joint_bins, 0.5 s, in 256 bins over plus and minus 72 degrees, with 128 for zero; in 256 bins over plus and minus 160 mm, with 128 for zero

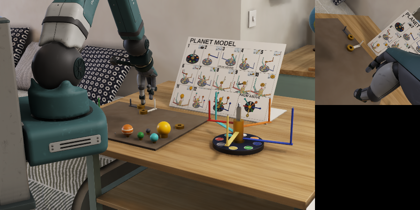R joints -44 33 115 -5 3, 443 397 935, -2 2 -100, 74 67 0, 31, tips 15 15 124, 15 79 125, 7 43 74. Torso joints 677. Base. Camera -169 -1032 1372, 40 87 -29, 91 -42 -3

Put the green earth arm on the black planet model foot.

107 141 113 129 99 82 128 128 128 128 128 128 128 128 128 128 128 128 128
